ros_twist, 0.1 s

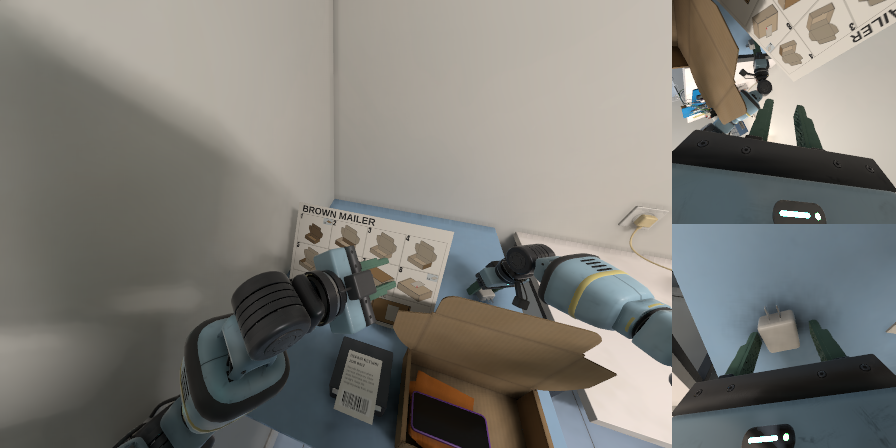R 598 -462 769, 25 4 -97, -11 99 1, 68. L 421 -82 1068, 56 -75 -36, 75 26 61, 30. Base. Camera 171 0 1381, 78 0 -63, 0 -100 0

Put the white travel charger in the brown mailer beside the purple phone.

right_twist: {linear: {x: 0.000, y: 0.000, z: 0.000}, angular: {x: 0.00, y: 0.00, z: 0.00}}
right_gripper: {position: 0.030}
left_twist: {linear: {x: 0.000, y: 0.000, z: 0.000}, angular: {x: 0.00, y: 0.00, z: 0.00}}
left_gripper: {position: 0.030}
cmd_vel: {linear: {x: 0.000, y: 0.000}, angular: {z: 0.00}}
